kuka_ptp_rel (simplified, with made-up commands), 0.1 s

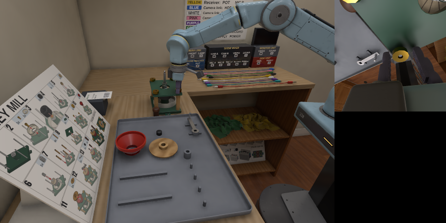R joints 2 58 -4 58 -18 76 -20, 731 -40 117, 0 0 -100, -11 -99 0, 39. Torso joints 581. Camera 710 713 451, 8 -86 -50, -100 -9 0

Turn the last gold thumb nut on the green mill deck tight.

PTP_REL {A1 1.38, A2 -0.46, A3 2.74, A4 1.05, A5 -2.35, A6 -0.61, A7 -10.66}
